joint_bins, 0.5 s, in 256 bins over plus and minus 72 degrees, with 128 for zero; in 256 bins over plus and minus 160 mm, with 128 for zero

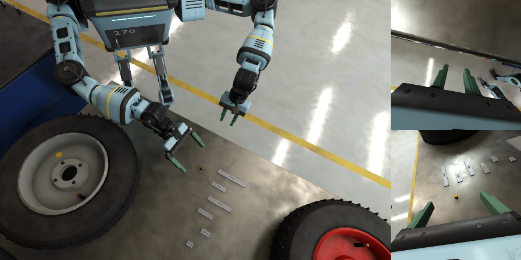R joints 112 4 -87 59 60 -38 26, 731 95 229, 61 51 -61, 64 -77 0, 110. L joints -40 132 57 91 105 -57 -8, 599 290 196, 18 -18 -97, -71 -71 -1, 36. Torso joints 341. Camera 1002 -27 974, -44 19 -88, 28 96 7

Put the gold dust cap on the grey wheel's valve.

120 104 133 81 146 140 93 93 128 128 128 128 128 128 128 84 128
